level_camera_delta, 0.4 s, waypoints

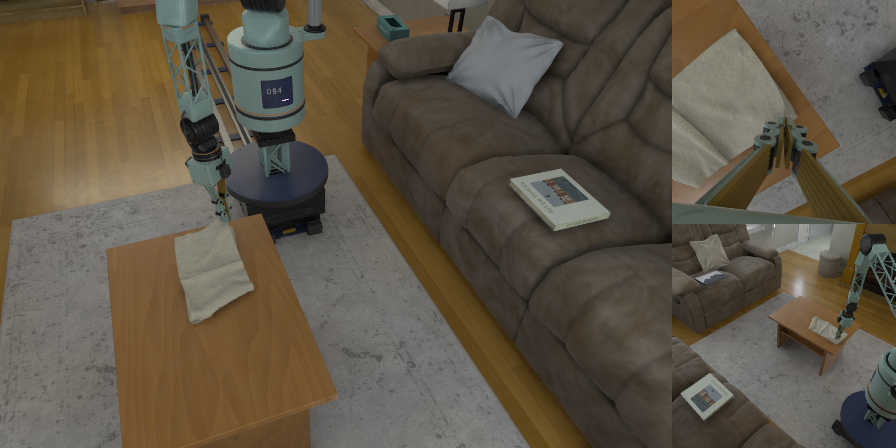R -357 1164 1341, 10 99 -5, 41 0 91, 1. Base. Camera 1688, 1 67 75, 100 -1 0

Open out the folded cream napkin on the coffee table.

R500483491500502504499 B500500500
